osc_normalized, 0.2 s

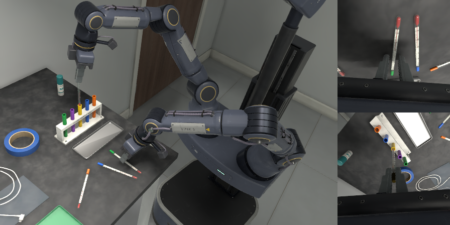R 521 -413 241, 15 -7 -99, 41 91 0, 7. L 491 -178 22, 21 -30 -93, 98 14 17, 18. Camera 1000 325 907, -61 -43 -67, -69 71 17

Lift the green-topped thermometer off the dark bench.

[0.000, 0.000, 0.000, 0.000, 0.000, 0.000, 1.00, 0.010, -0.005, -0.029, 0.000, 0.000, 0.000, 0.67]
